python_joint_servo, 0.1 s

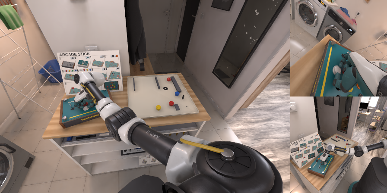R joints 59 -7 45 26 -81 -54, 663 -72 58, 1 0 -100, 50 86 0, 10, tips 18 29 106, 18 63 107, 6 45 65, -10 42 58, -22 41 52. Torso joints 365. Base. Head -38 42. Camera 68 -55 611, 57 -46 -69, -61 -79 1
arm.servo_j([1.032, -0.119, 0.787, 0.455, -1.405, -0.942])
arm.gripper.move(0.010)
arm.move_thumb(0.018, 0.029, 0.106)
arm.move_index(0.018, 0.063, 0.107)
arm.move_middle(0.006, 0.045, 0.065)
arm.move_ring(-0.010, 0.042, 0.058)
arm.move_little(-0.022, 0.041, 0.052)
torso.move(0.365)
base.move(0.000, 0.000, 0.000)
head.move(-0.662, 0.733)

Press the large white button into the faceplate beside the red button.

arm.servo_j([1.035, -0.119, 0.741, 0.457, -1.372, -0.959])
arm.gripper.move(0.000)
arm.move_thumb(0.018, 0.036, 0.104)
arm.move_index(0.019, 0.057, 0.105)
arm.move_middle(0.006, 0.045, 0.063)
arm.move_ring(-0.011, 0.043, 0.056)
arm.move_little(-0.022, 0.041, 0.051)
